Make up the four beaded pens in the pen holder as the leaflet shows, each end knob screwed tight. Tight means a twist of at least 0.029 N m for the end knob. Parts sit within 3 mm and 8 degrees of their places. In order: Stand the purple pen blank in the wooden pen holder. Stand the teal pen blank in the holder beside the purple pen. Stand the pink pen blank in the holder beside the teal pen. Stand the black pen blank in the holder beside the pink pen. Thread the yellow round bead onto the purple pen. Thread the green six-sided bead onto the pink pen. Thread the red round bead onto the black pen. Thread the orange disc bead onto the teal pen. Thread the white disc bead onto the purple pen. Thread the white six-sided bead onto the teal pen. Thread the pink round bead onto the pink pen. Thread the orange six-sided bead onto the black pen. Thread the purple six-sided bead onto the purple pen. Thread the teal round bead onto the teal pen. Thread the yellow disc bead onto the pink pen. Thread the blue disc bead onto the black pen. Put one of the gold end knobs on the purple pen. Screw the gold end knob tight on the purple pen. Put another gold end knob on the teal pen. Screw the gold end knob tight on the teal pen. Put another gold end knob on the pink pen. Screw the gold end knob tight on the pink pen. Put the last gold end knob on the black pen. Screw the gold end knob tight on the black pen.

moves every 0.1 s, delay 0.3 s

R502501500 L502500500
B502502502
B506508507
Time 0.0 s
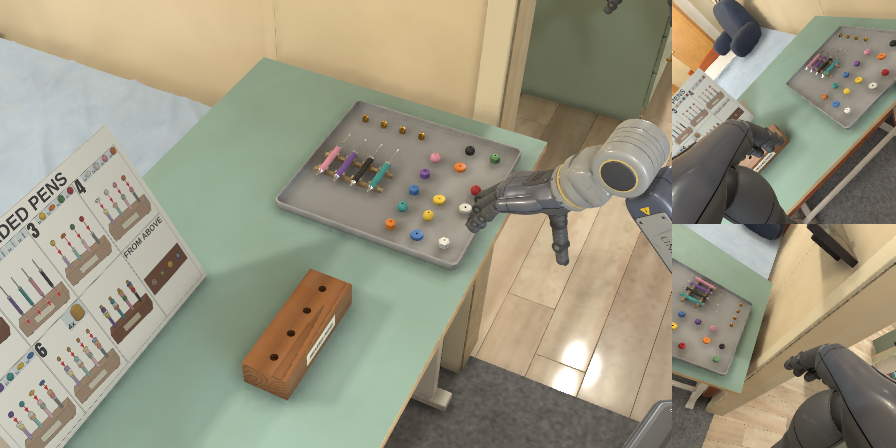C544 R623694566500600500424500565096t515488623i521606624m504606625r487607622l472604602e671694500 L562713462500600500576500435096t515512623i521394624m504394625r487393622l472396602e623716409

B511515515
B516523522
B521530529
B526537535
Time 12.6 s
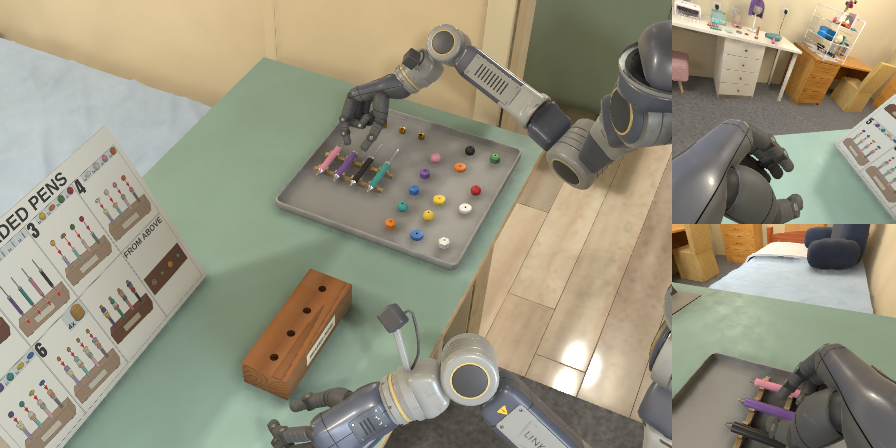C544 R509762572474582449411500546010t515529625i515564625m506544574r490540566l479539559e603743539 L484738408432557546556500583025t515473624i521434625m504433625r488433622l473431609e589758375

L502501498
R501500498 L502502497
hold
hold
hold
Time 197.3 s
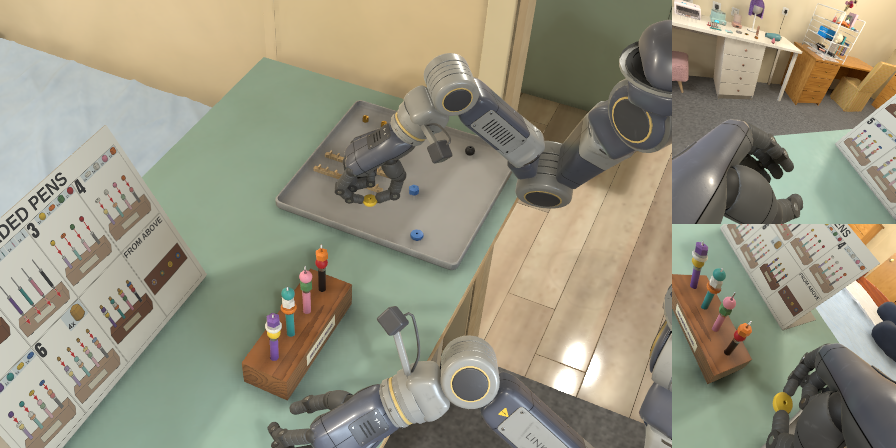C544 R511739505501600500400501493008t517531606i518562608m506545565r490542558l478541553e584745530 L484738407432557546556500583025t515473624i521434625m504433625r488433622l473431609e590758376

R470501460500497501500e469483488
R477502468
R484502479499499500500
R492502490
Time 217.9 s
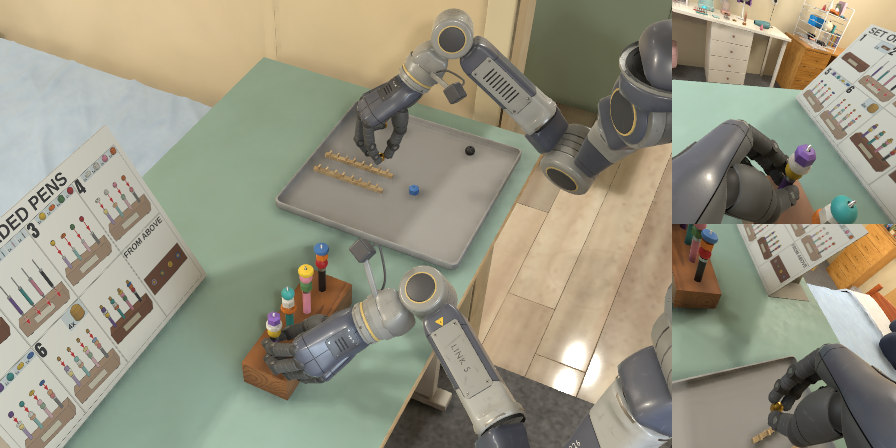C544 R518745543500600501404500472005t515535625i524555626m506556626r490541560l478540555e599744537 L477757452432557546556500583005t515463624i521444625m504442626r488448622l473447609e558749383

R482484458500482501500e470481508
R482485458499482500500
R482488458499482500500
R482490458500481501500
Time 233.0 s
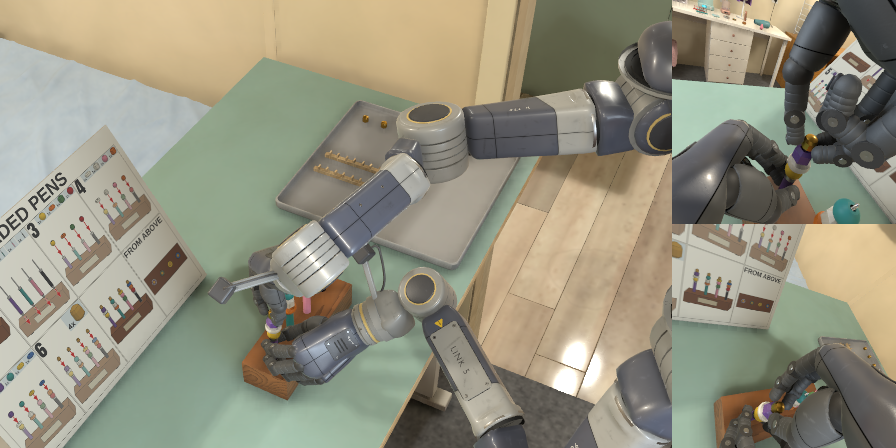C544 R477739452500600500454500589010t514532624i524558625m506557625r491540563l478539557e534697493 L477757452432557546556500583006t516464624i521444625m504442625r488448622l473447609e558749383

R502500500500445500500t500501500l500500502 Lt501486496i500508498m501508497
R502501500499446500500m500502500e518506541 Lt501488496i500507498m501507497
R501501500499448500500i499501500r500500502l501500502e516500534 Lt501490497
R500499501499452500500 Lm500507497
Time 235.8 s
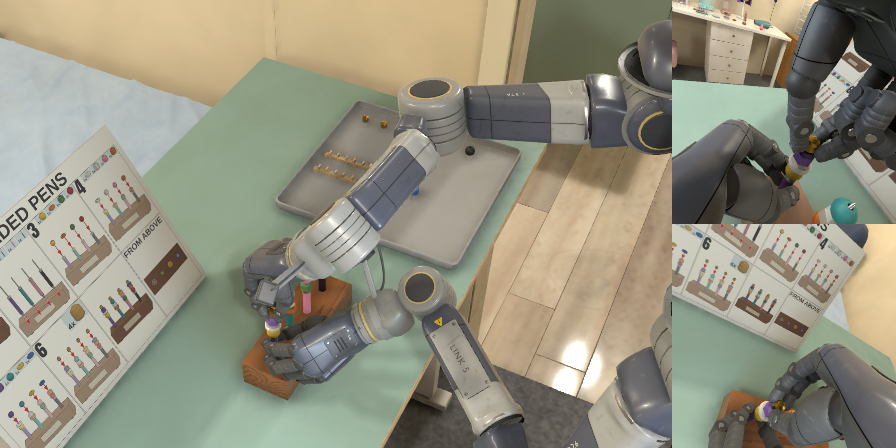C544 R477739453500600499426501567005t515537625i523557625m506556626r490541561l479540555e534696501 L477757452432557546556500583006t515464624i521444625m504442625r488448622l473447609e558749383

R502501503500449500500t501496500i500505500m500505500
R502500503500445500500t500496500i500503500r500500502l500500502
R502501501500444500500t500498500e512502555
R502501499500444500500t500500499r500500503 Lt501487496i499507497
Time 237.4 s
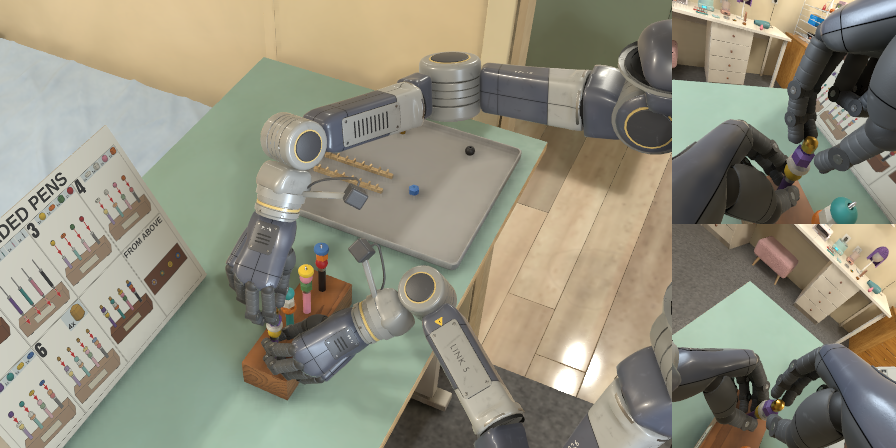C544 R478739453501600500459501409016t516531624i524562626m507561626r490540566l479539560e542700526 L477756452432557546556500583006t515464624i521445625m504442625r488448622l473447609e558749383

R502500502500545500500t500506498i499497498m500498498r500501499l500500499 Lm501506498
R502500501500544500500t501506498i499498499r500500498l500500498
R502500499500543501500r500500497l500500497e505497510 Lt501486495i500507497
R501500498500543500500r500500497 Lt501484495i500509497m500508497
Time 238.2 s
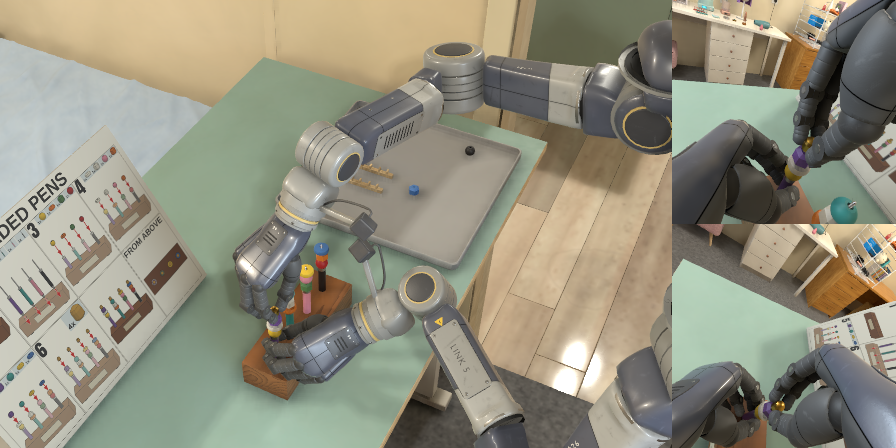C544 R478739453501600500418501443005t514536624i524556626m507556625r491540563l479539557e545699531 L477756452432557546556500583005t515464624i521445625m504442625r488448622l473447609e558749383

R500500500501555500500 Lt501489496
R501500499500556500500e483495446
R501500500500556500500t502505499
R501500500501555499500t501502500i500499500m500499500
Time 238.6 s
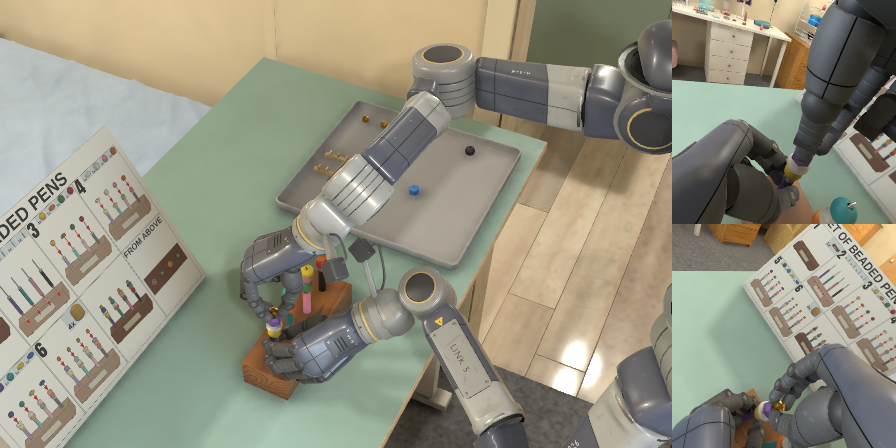C544 R478739453501600500401501511005t514536624i524556626m507556625r490541561l478540555e539695521 L477756452432557546556500583006t515464624i521445625m504442625r488448622l473447609e558749383

R502501500501554499500t500499500i500501500m500501500e496495440 Lt500488496
R503501500501542499500t500499500i500502500m500502500 Lt501485495i499509496
R503500500500520500500t500497500i500503500m500503500 Lt500489497i500506498m500506498
R503500501500505500500t500497500i500504500m500504500
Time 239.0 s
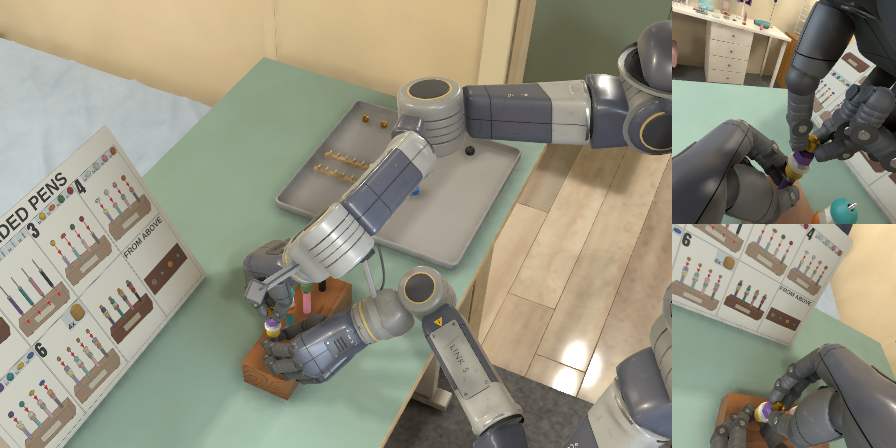C544 R477739453500600499441501581006t514535625i524556626m507556625r490541561l478540555e533695498 L477756452432557546556500583006t515464624i521444625m504442625r488448622l473447609e558749383

Rt500496500i500504500m500504500 Li500506498
hold
R501501500t501500500i500502500m500502500r500500502l500500502
Rl500499503
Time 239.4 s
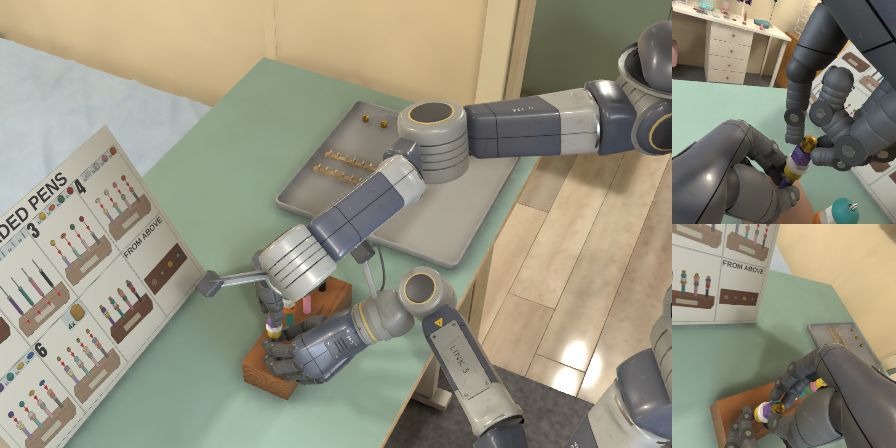C544 R478739452500600500476500597010t514533625i524558626m507558625r490541561l478540555e533693487 L477757452432557546556500583006t515464624i521445625m504442625r488448622l473447609e558749383

R502501501
R502501502500488500500r500500502l501499503
R501501502500467500500r500500502
R501501502500452500500r500500502e501500549
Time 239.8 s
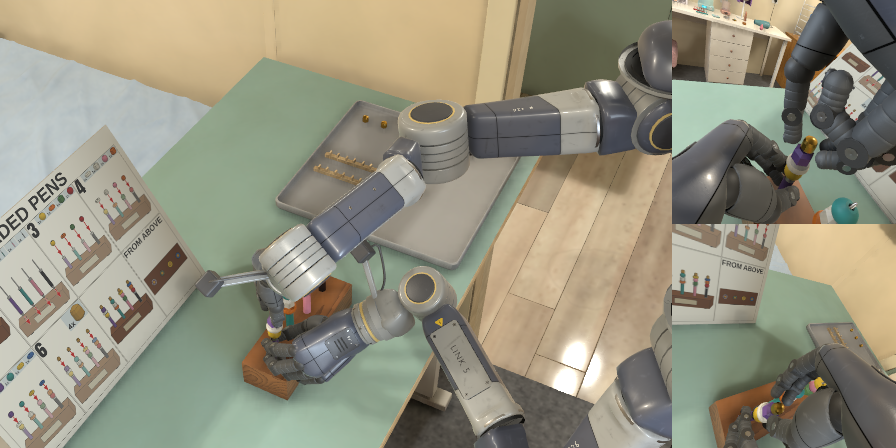C544 R478739452500600500475500597016t515531625i524562626m507562625r490541562l478540557e533693487 L477756452432557546556500583006t515464624i521445625m504442626r488448622l473447609e558749383

R502501501500446500500r500500502
R502500501500445500500e510501555
R502500501500445500500
R502501500499445500500e517502549
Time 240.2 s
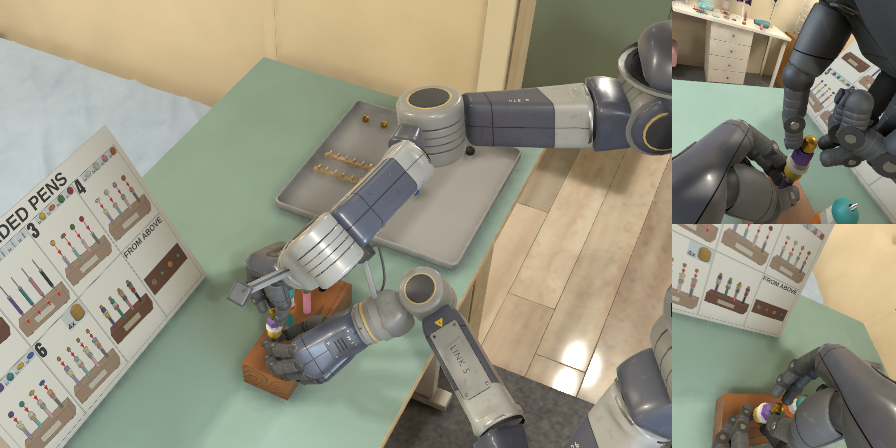C544 R478739453500600500438500578016t515531625i524562626m507562625r490541565l479539559e533694500 L477756452432557546556500583006t515464624i521445625m504442626r488448622l473447609e558749383

R501500500499446500500
R501499501499449500500e516499533
R500500501499454500500
R499500501499458500500
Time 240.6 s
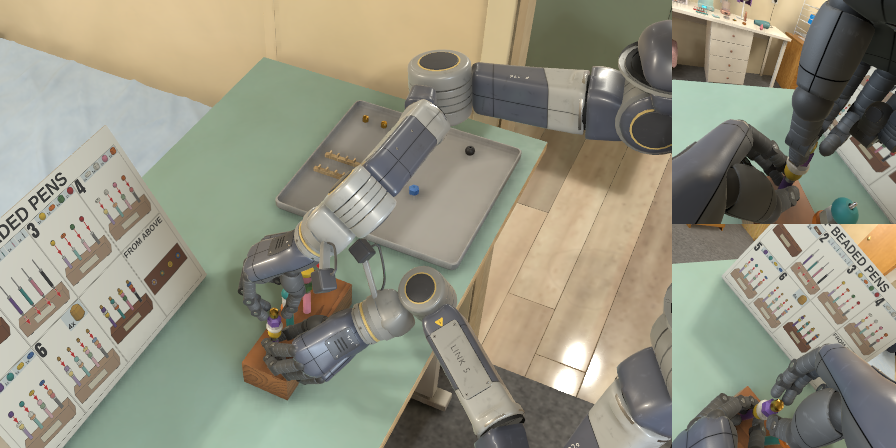C544 R478740453500600501400500506016t515531625i524562626m507562625r490541566l479539560e539695522 L477756452432557546556500583006t515464624i521445625m504442626r488448622l473447609e558749383

R500500500499459500500
R500500500499459500500
R500500500499458500500t500505500i500496500m499497500e493506485
R500501500500456500500t500507500i500494500m499495500
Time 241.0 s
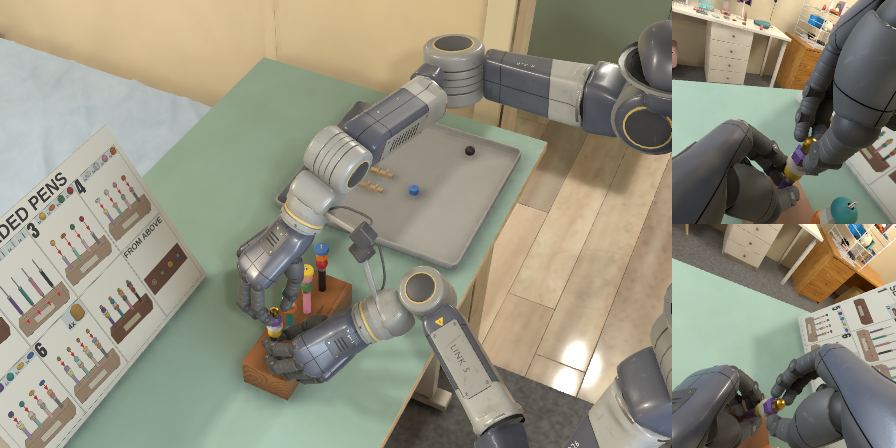C544 R478739453500600501416501446016t515531625i524562626m507562625r490541566l479539560e545697532 L477756452432557546556500583006t515464624i521445625m504442626r488448622l473447609e558749383

R501501500500454501500
R502500499500477501500t500507500i500494500m500495500
R501500499500515500500t500501499i499499499m500495500e506499512
R502501501500539500500t501505498i499497499m500499499
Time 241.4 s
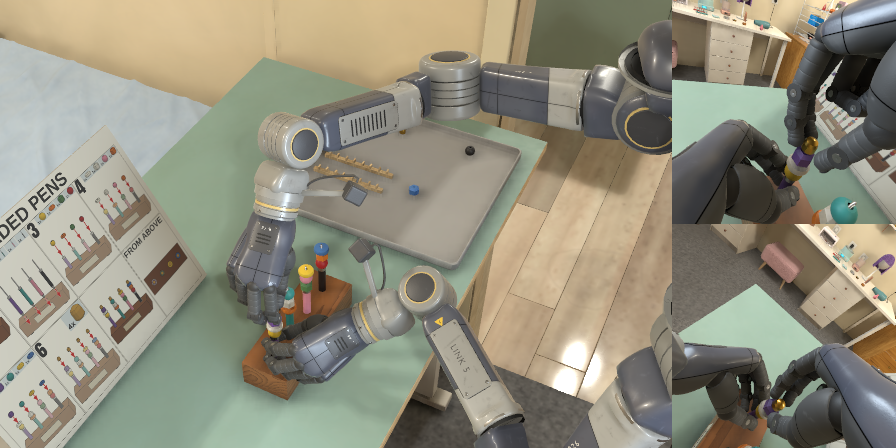C544 R478739453500600500463500407012t515533625i524560626m506561625r490541566l479539560e542700526 L477756452432557546556500583006t515464624i521445625m504442626r488448622l473447609e558749383

R503501501500544501500t501508497i499496498m500498498r500500498l500500498
R502501500500542501500m500499499r500500497
R501500499500541500500t501507498i499496499m500498499l500500497 Lt501488496i499507497m501507497
R500500499500541500500r500500497 Lt502486495i499508497
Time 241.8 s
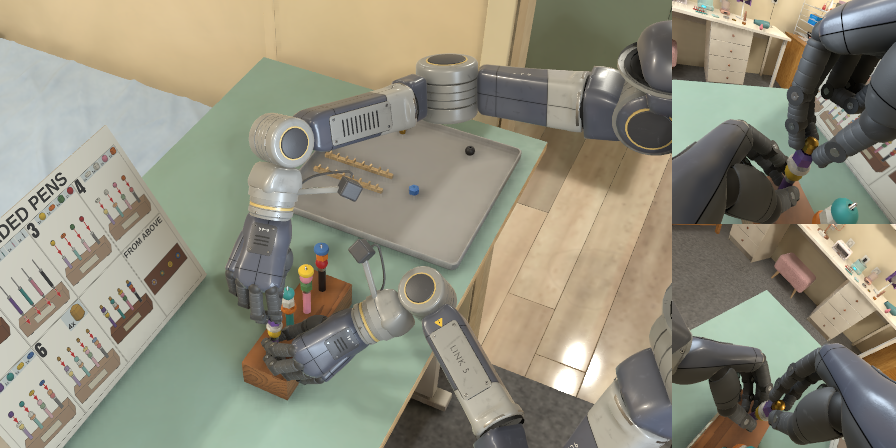C544 R478739453500600500465501406006t515536625i524557626m506556626r490541566l479539560e543700527 L477756452432557546556500583006t515464624i521445625m504442626r488448622l473447609e558749383

R501500499500542500500 Lt501489496i499506497
R501500499500545500500r500501498l501501498
R501500499500549500500e484489472
R501500499500552500500 Lt501487496
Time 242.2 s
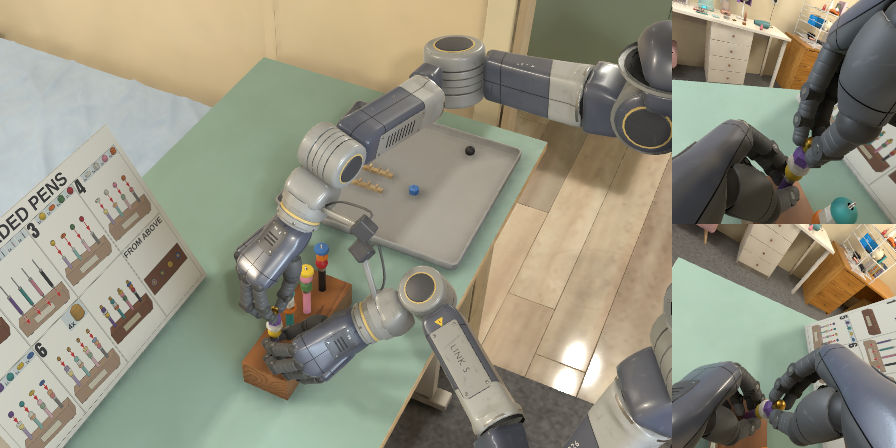C544 R478739453500600501417500444004t514537625i524557626m506557625r490540563l478539557e545696532 L477756452432557546556500583005t515464624i521445625m504442625r488448622l473447609e558749383

R500500500500555500500 Lt501485495i500508497
R500500500500556500500e483496445 Lt501483494i500509497m500508497
R501500500501556500500t502506499
R502500500501555500500t501503500i500499500m500499500
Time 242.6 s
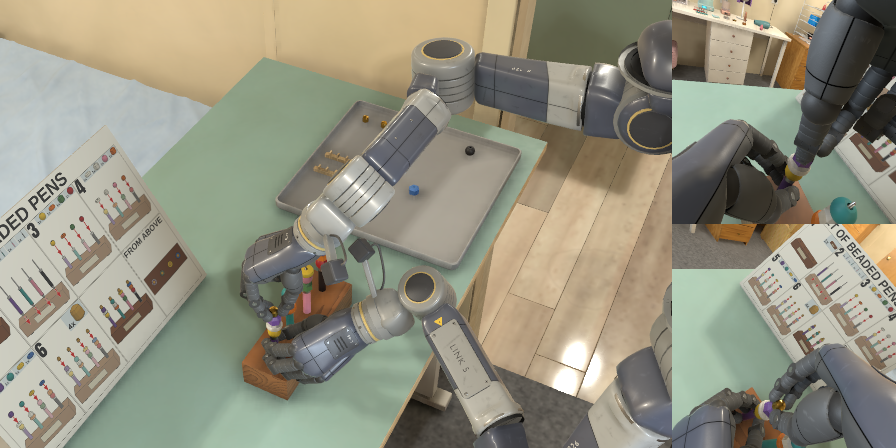C544 R478739453500600500400500503004t514537625i524556626m506557625r490541561l479540555e539693521 L477757452432557546556500583006t515464624i520445625m504442625r488448622l473447609e558749383

R502501500501554499500t500499500i500501500m500501500e497498441
R502501500501526499500t500499500i500502500m500502500
R502500500500483500500t500497499i500504500m500503500
R502501502500455500500t500497499i500505500m500505500e502499547 Lt501486495i499507497m501507497
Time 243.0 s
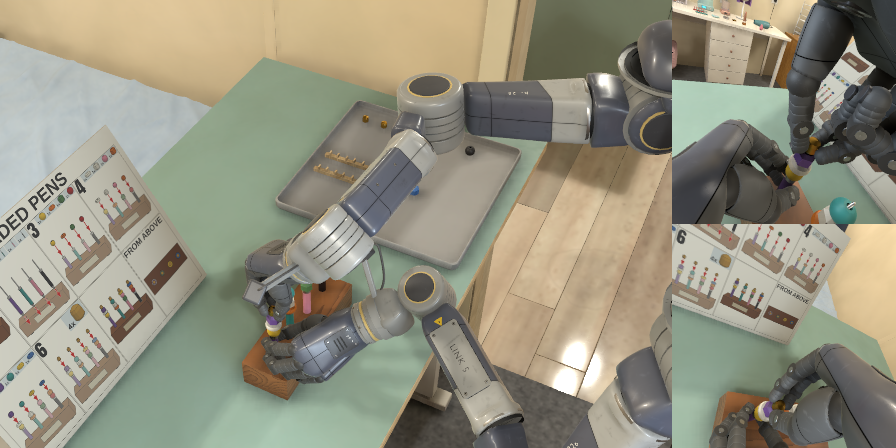C544 R478739453500600500435500576005t514537625i524556626m506557625r490541561l479540555e533693498 L477756452432557546556500583005t515464624i521445625m504442625r488448622l473447609e558749383

R502501503500445500500t501496499i500505500r500500502l500500502 Lt501489496i499505498m501506497
R502500502500443500500e510498556
R502501500499443500500t501499500i500501500
R502501499499444500500r500500502l500500502e518503550
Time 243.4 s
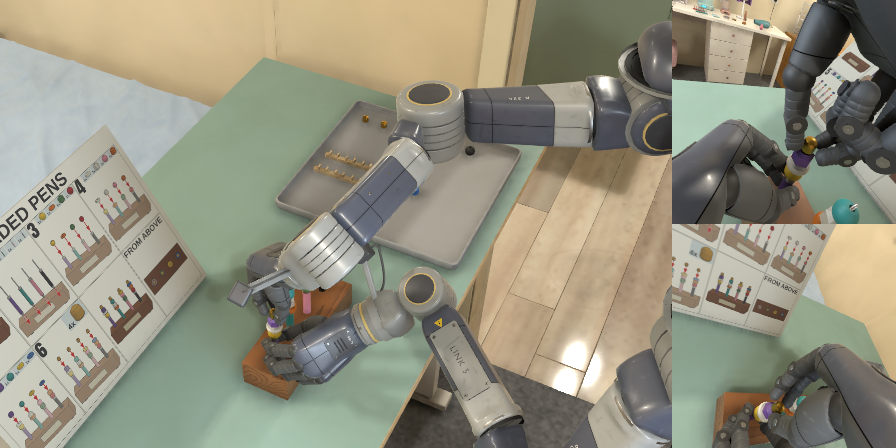C544 R478739453500600500437500578012t514533625i524560626m506560625r490541561l479540555e533692500 L477757452432557546556500583005t515464624i521446625m504442625r488448622l473447609e558749383

R502500499499445500500r500500502
R502499500499448501500t500501500e517500534
R502500500499452501500r500499501l500499501
R501500500499456501500r500499501
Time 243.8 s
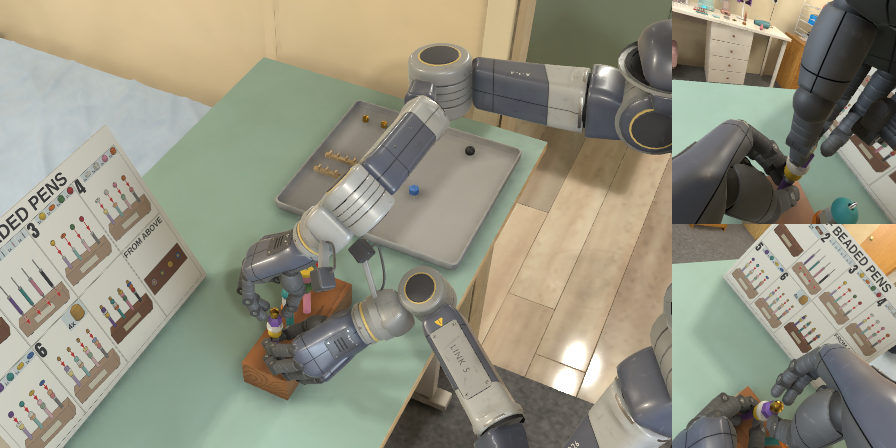C544 R478740453501600501400501506017t515530624i524563626m506562625r490541563l479540557e539693522 L477757452432557546556500583005t515464624i521445625m504442625r488448622l473447609e558749383

R501500499499458500500
R500499500499459500500r500500501
R501500500499458500500t500504500i500494500m500496500e493507485
R501500500499455501500t500505500m500495500
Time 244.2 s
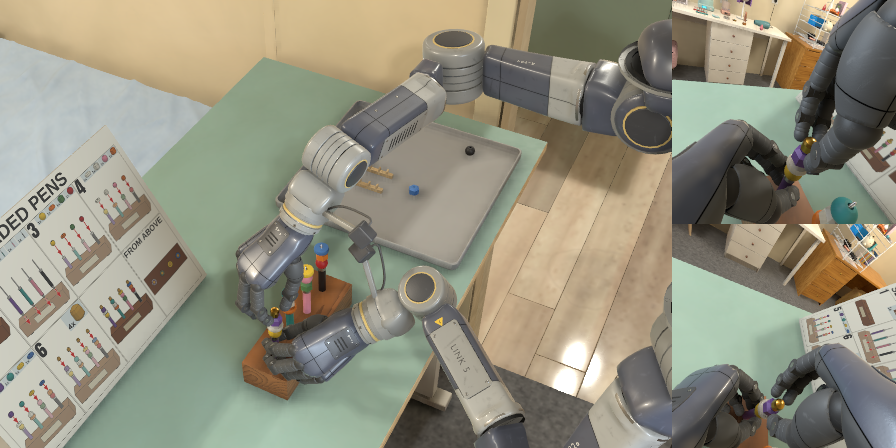C544 R478740453500600501421501438016t515531624i524562626m506562625r490540565l478539559e545695532 L477757452432557546556500583005t515464624i521445625m504442625r488448622l473447609e558749383

R501500499500454501500t500505500i500493499m500495500
R501501499500481500500t500505500i499498499m500495500
R501500499500519500500t500500499m500495500e507499515 Lt501488496
R502501502500541501500m500495500 Lt500489497
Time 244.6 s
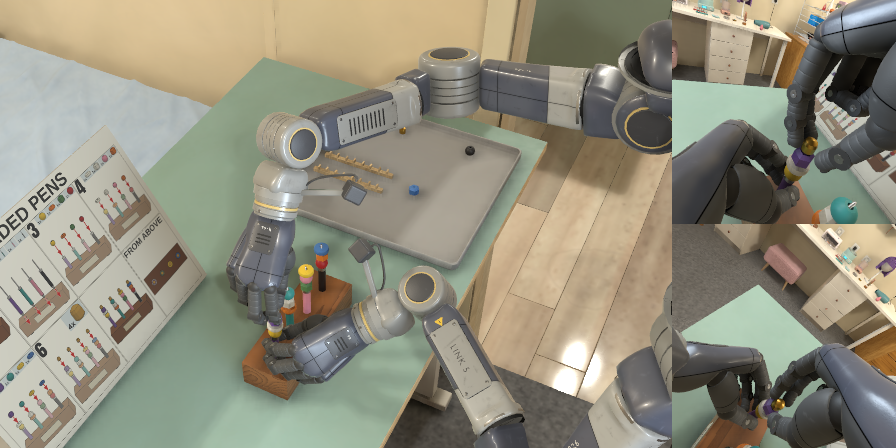C544 R478739453500600500474500404010t515534624i524559626m506560625r490540566l478539559e542699526 L477757452432557546556500583006t515464624i521445625m504442625r488448622l473447609e558749383

R503500502500544501500t501504499i499497499m500499499 Lm500506498
R502500500500542500500t501507499i500496499r500500498l501501498 Lt501487496i500506498
R501501499500541500500r500500497 Lm500507497
R501500498500541500500m500499499l501500497 Lt501489496
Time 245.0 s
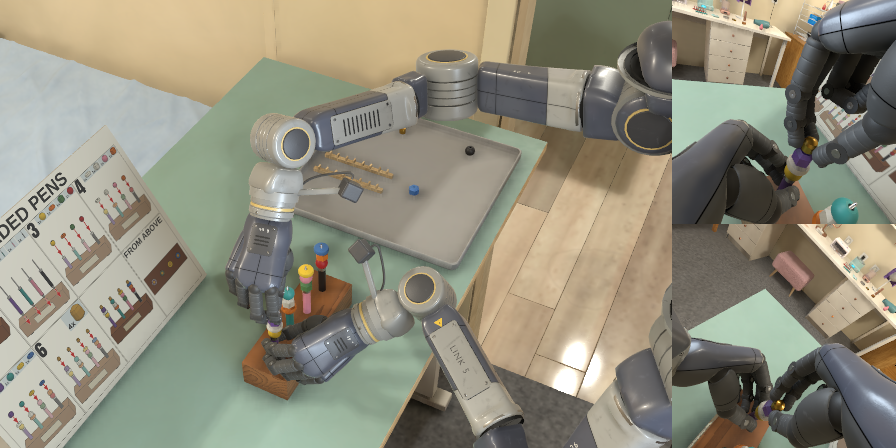C544 R478739453500600501471501404006t515535624i524558626m506555626r490540566l478539559e543699528 L477757452432557546556500583005t515464624i521445625m504442625r488448622l473447609e558749383

R501500499500542500500t501504499m500498499r500500497l500500498
R501501499500545500500
R501500499500547501500r500501498l500501499
R501500499500551501500e483492464
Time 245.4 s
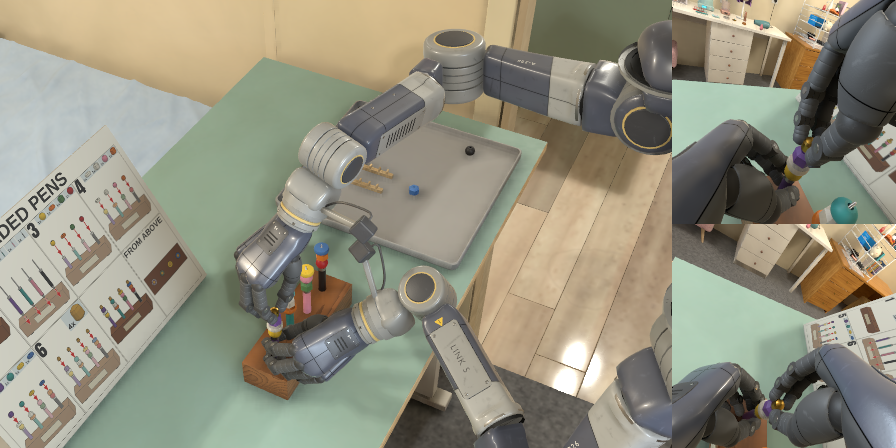C544 R478739453500600501416501446005t514537624i524558626m506556625r490540563l479540557e544694532 L477757452432557546556500583005t515464624i521445625m504442625r488448622l473447609e558749383

R500501499500554500500
R500501499500556499500e484496447
R501500499501556499500i499497499 Lt501487496i499507497
R502500500501555500500t500502500i500499500m500499500 Lt501485495i499508497
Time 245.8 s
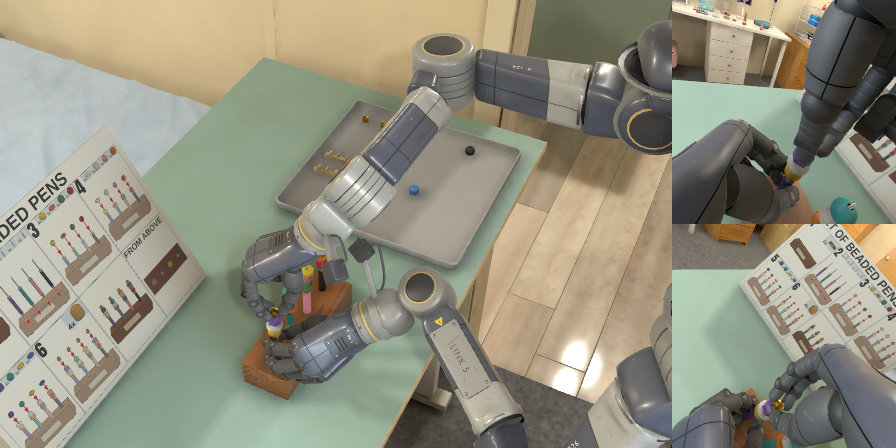C544 R478739453500600500400500503005t514537624i524557626m506556625r490541561l479540555e538691521 L477756452432557546556500583005t515464624i521445625m504442625r488448622l473447609e558749383

R502501500501554500500t500499500i500501500m500501500e497500441 Lt501483494i499509496m501508497
R503501500501526499500t500499500i500502500m500502500
R503500500500483499500t501497500i500504500m500504500
R501501503500455500500t501497500i500505500m500505500e502499547 Lt501486495i500507497m501507497
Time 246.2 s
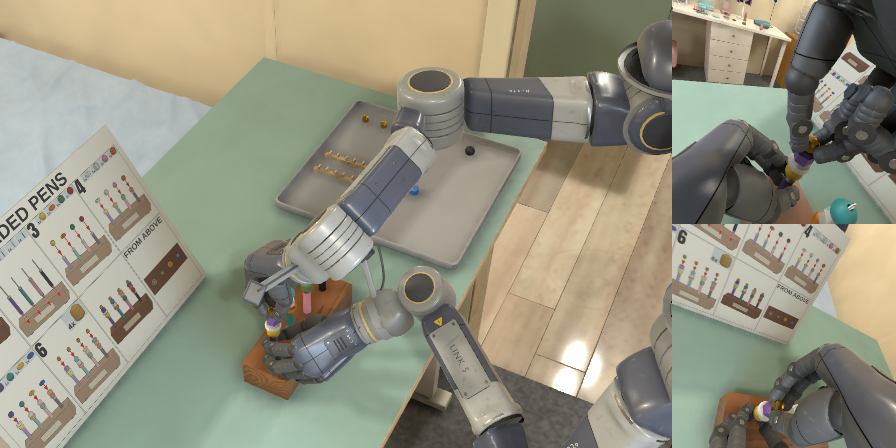C544 R477739453500600500443500582005t514536625i524557625m506555625r490541561l479540555e533691498 L477756452432557546556500583005t515464624i521445625m504442625r488448622l473447609e558749383

R502501503500446500500t501497499 Lt500488496i500506498m500506498
R502501502500444500500e510498555 Lt500489497i500505498
R502501500499443500500 Li499505498
R502501499499444500500m500501500r500500502l500500502e518503550
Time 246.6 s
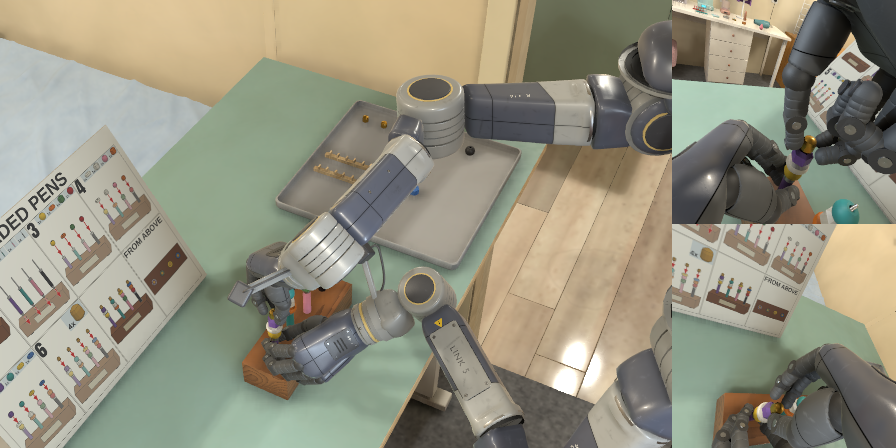C544 R478739453500600500437500577013t514532625i524560625m506559625r490541561l479540555e533691500 L477757452432557546556500583005t515464624i521446625m504442625r488448622l473447609e558749383

R502500500499445500500t500501500r500499503l500499503
R502500500500448500500i499500500e516500532
R501500500499454501500r500500502l500499502
R500499500499459500500r500500502
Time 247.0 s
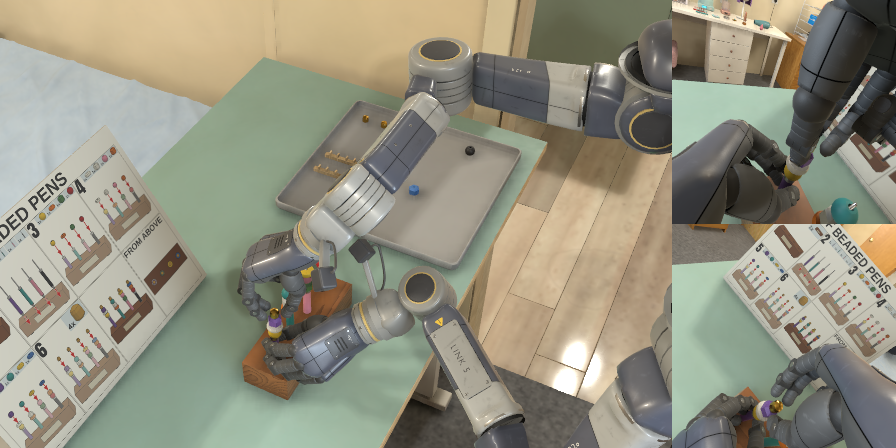C544 R478739453500600501400500505017t515530624i524563625m506561625r490541561l479540556e539691523 L477756452432557546556500583005t515464624i521445625m504442625r488448622l473447609e558749383

R501500500499460500500l500500501e503512502
R500500500499459500500
R500500500499458500500
R501501499499456500500
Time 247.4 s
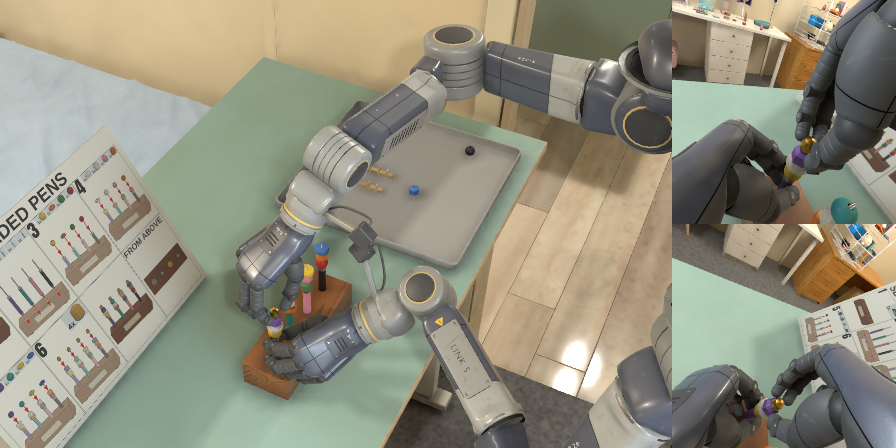C544 R478739453500600501420501439016t515531624i524563625m506562625r490541565l478539559e544693532 L477756452432557546556500583005t515464624i521445625m504442626r488448622l473447609e558749383

R501501499500453501500e483498466
R502500499500464501500
R502499499499483501500
hold
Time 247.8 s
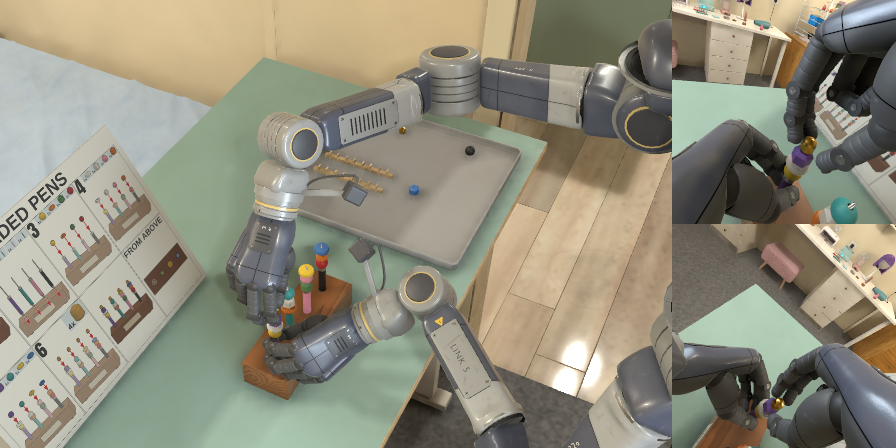C544 R478739453500600500471500404016t515532624i523563625m506562625r490540566l478539559e542698526 L477756452432557546556500583005t515464624i521445625m504442626r488448622l473447609e558749383

R501501501
hold
Ri500499500
R501501499501500500500t500504500i500495500m500495500
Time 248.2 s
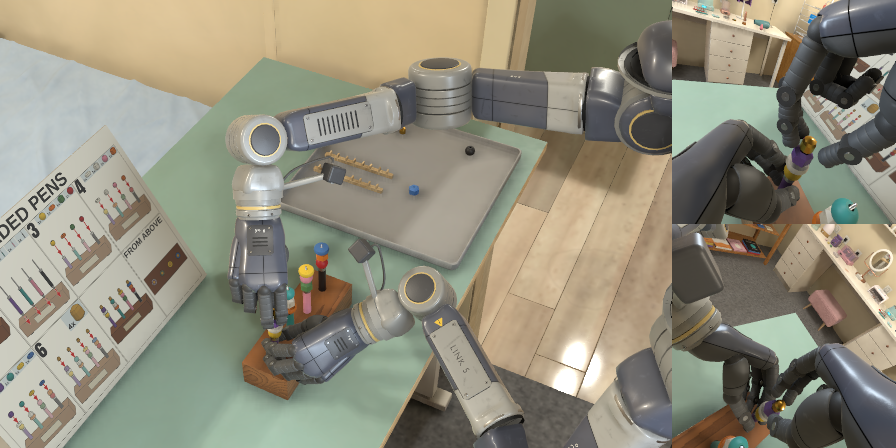C544 R478739453499600499504499400016t515532624i523563625m506562625r490540566l478539559e539697519 L477756452432557546556500583005t515464624i521445625m504442626r488448622l473447609e558749383

R501501499501501499500
R501501499501513499500t500504500i500494500
R501501500501532500500t500504500i500494500m500495500e511501526
R502500501500543500500t500499500i500499500m500495500
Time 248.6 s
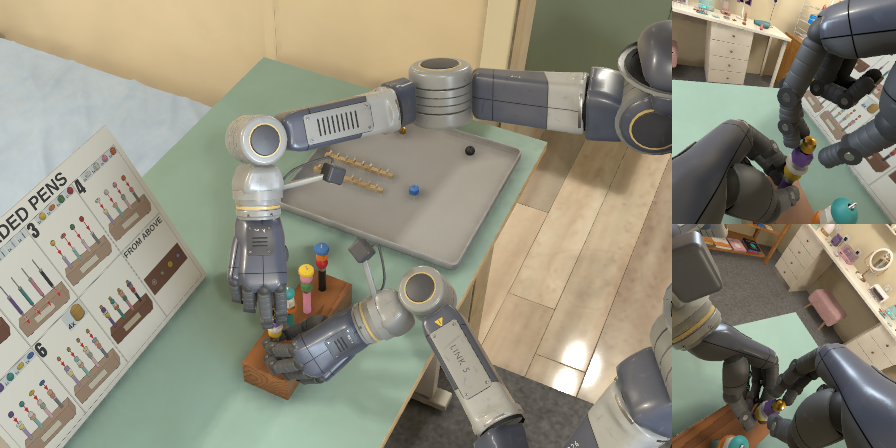C544 R478739453500600500504500400014t515532624i524561626m506561625r490540566l478539559e538697519 L477756452432557546556500583005t515464624i521445625m504442626r488448622l473447609e558749383

R502500500500544500500m500495500
R501500499500542500500t501504499i499496499m500499499e507484517 Lt500488496m501507497
R501501499499541501500t501507498r500500498l501500498e503486509 Lt501486495i500507498
R502501499499542500500r500500497 Lt501484493i500508497m501508496
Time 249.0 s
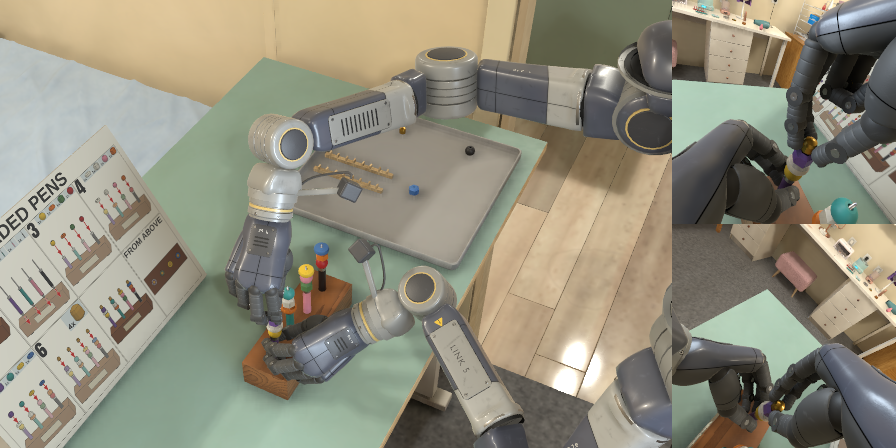C544 R478739453501600501465501406006t514535625i524556626m506556626r490540566l478539559e542697527 L477756452432557546556500583005t515464624i521445625m504442626r488448622l473447609e558749383

R502500499500542500500l501500497 Lt501487495i500506498m501507497
R501500499500544500500r500500497 Lt500489496i499505498
R501500499500547500500t502504499i499496498l500501498
R501500499500551500500e482490462
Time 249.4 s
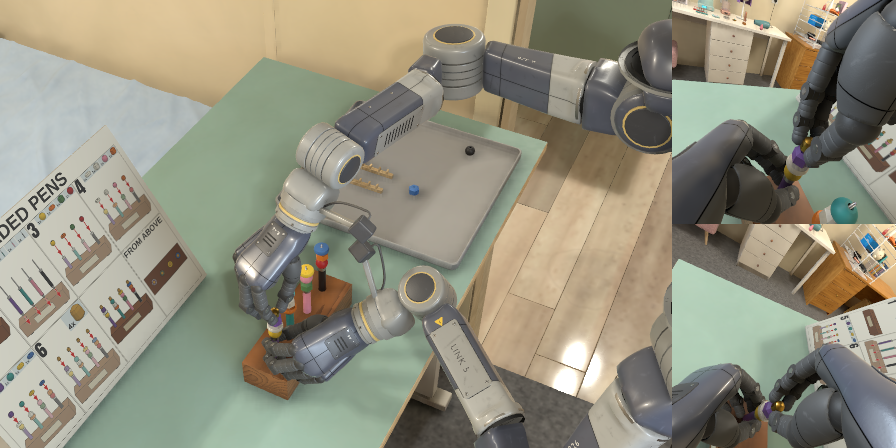C544 R478739453501600500417501445005t514535624i524556626m506555625r490540564l479539558e544692532 L477757452432557546556500583005t515463624i521445625m504442625r488448622l473447609e558749383

R501501499501554500500
R501500499501556499500e483496445
R501500499500556499500r499501499
R501500499500555499500t501502500i500498500
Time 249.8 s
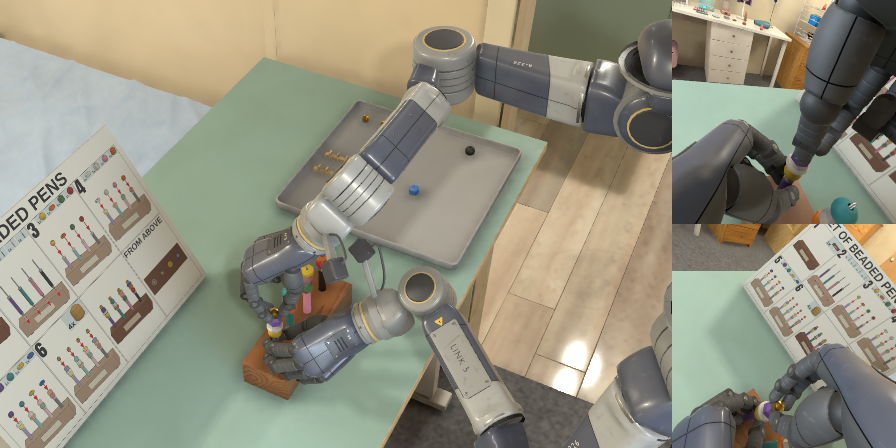C544 R478739453501600499401501511006t514535624i524556626m506555625r491540561l479540555e538688522 L477757452432557546556500583005t515463624i521445625m505442625r488448622l473447609e558749383

R502500500501555499500t500499500i500501500m500501500r500499500e497501441 Lt501488496
R504501500501531499500t500499500i500502500m500502500r501499501 Lt501485495i500508497m500508497
R503501500501487499500t500497500i500503500m500504500 Lt501484494i500509496m500508496
R502501502500457500500t500496500i500504500m500504500e501498542 Lt500490497i500506498m500507497
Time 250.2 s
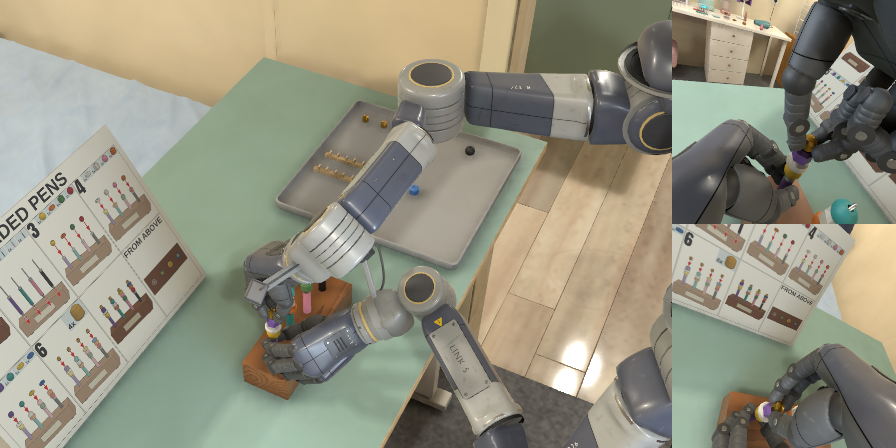C544 R477739452500600498441501581006t514535624i524556626m506555625r490541561l479540555e533689499 L477756452432557546556500583005t515463624i521445625m505442625r488448622l473447609e558749383

R503501503500447500500 Lt500489496
R503500502500445500500t500499500i500504500m500503500e510497555 Li499505498
R502500500500444499500t501501500r499500502l500500502
R501500499500446499500m500502500l500499503e517501549 Lt501489497
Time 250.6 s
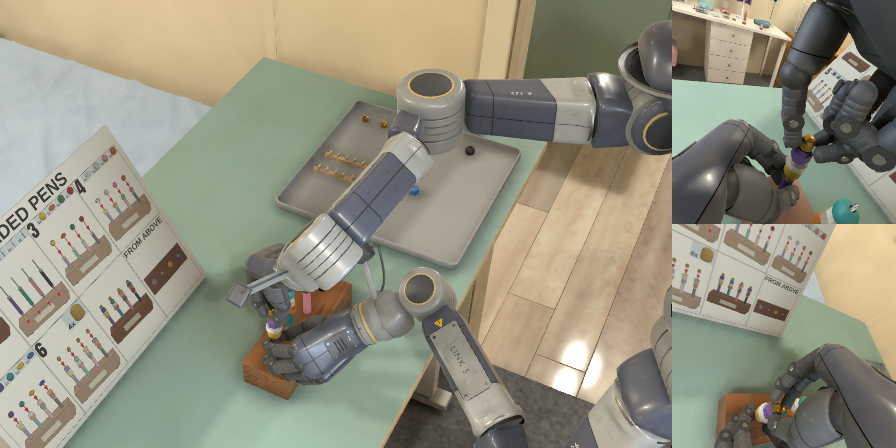C544 R477739452500600499438500578012t514531625i524559626m506559625r491540561l479540555e533688500 L477757452432557546556500583005t515463624i521445625m505442625r488448622l473447609e558749383

R501501500499449500500r499500503e517501541
R501500500499451500500r500500502l500499503e516500533
R501499500499455500500r500500502
R500499500499459500500
